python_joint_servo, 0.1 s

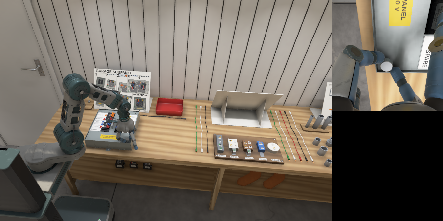R joints 74 -27 15 128 1 38 -2, 312 -382 886, -2 0 -100, 71 -71 -1, 23, tips 0 -21 156, 109 0 150, 0 21 156, -98 0 156. Torso joints 595. Base. Camera -635 -696 1939, 76 6 -65, 9 -100 1
arm.servo_j([1.283, -0.471, 0.256, 2.227, 0.018, 0.666, -0.037])
arm.gripper.move(0.023)
arm.move_thumb(0.000, -0.021, 0.156)
arm.move_index(0.109, 0.000, 0.150)
arm.move_middle(0.000, 0.021, 0.156)
arm.move_ring(-0.098, 0.000, 0.156)
torso.move(0.595)
base.move(0.000, 0.000, 0.000)

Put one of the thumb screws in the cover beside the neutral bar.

arm.servo_j([1.281, -0.470, 0.222, 2.223, 0.018, 0.704, -0.037])
arm.gripper.move(0.027)
arm.move_thumb(0.000, -0.025, 0.157)
arm.move_index(0.111, 0.000, 0.149)
arm.move_middle(0.000, 0.024, 0.156)
arm.move_ring(-0.101, 0.000, 0.154)
